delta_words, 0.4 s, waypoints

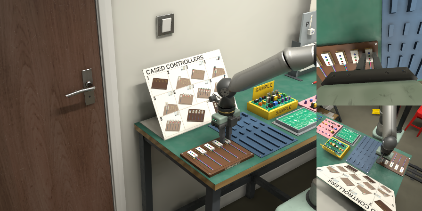R 250 833 1348, 3 100 3, 82 -4 57, 20. Camera 857, -1 45 89, 100 2 0

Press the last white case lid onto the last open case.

R right 1 down 1 tipaway 0 close 6
